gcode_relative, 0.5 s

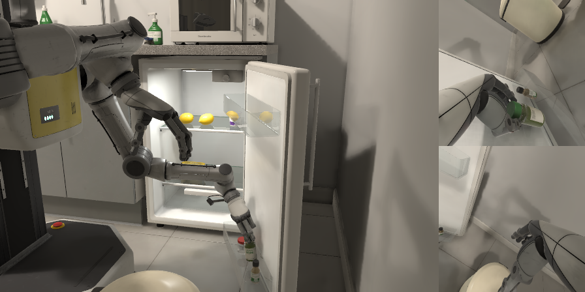R 479 -140 679, 0 0 -100, 100 0 0, 104, tips 9 -10 133, 25 112 135, 7 113 135, -11 113 131. L 613 358 213, 45 1 -89, -36 92 -17, 32, tips 15 -26 134, 25 -75 135, 7 -75 135, -11 -44 64. Camera 787 -886 909, -22 94 -26, 97 22 0

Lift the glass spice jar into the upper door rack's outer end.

T2 G91 G1 X-17.3 Y-28.8 Z102.5 A0.0 B0.0 C0.0 S17.4
T2 M100 (thumb) -1.1 0.3 0.1
T2 M100 (ring) 0.0 -1.7 -2.4
